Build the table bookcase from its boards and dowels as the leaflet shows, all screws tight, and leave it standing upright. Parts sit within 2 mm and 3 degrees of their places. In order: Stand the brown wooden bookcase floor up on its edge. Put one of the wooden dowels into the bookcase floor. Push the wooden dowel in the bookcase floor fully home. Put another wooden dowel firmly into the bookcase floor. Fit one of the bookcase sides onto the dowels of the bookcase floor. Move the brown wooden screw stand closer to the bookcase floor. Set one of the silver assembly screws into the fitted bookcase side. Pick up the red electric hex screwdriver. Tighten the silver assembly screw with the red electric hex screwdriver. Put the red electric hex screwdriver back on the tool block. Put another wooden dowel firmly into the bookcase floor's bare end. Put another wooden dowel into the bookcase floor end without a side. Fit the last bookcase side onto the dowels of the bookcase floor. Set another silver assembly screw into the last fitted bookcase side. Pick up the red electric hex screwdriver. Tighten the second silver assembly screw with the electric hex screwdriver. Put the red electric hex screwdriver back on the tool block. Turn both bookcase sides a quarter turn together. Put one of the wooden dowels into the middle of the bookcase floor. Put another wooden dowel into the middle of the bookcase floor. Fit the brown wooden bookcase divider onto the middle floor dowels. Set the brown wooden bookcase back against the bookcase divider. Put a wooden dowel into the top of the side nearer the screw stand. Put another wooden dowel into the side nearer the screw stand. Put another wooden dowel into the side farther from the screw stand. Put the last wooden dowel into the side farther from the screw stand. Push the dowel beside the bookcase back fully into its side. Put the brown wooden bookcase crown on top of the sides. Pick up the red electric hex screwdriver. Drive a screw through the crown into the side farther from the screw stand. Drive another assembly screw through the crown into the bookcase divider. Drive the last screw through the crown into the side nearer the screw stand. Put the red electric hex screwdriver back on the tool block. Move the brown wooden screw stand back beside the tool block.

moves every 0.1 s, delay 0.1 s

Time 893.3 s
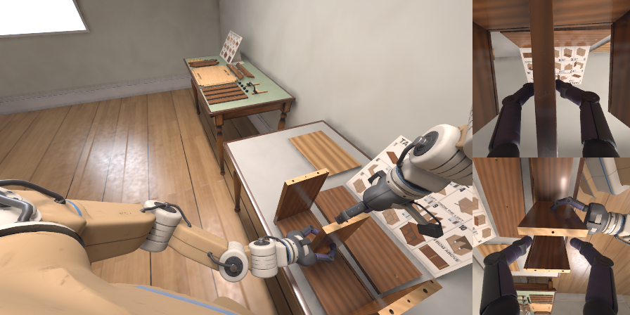C545 R571604307494598516406500465063t500460646i500540647e604516253 L568642307589533531467500594010t500511645i500483645e454603299 E528544

R499505499 L499500499
R498503499 L499500499
R498502499
R499501499
hold
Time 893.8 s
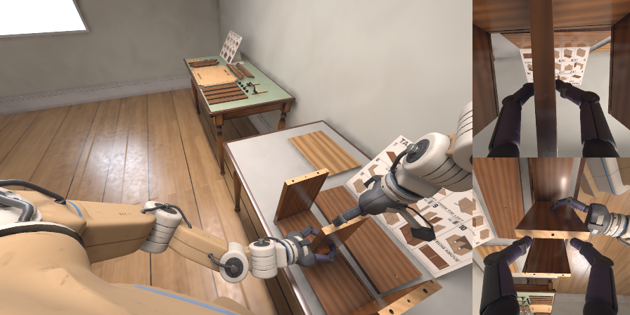C545 R571607307494598516406500465063t500460646i500540647e604518254 L569643307589533531467500594010t500511645i500483645e454603299 E528544

hold
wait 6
R499501500
R499503500
R499503499
R499502499
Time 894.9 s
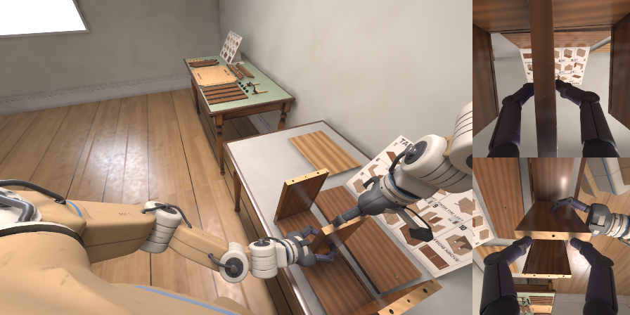C545 R571608307494598516406500465063t500460646i500540647e604519254 L569643307589533531467500594010t500511645i500483645e454603299 E528544

hold
hold
hold
R498500499 L499500499
R498503499 L499502499
R499505499 L498505499
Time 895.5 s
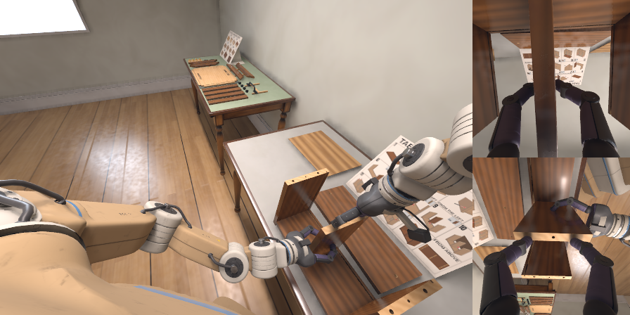C545 R571609307494598516406500465063t500460646i500540647e604519255 L569643307589533531467500594010t500511645i500484645e454603299 E528544

R500506498 L499507499
R500508498 L499508499
R500509499 L498509499
R500510499i500502501 L498511499
R500511498t500501501 L498512499
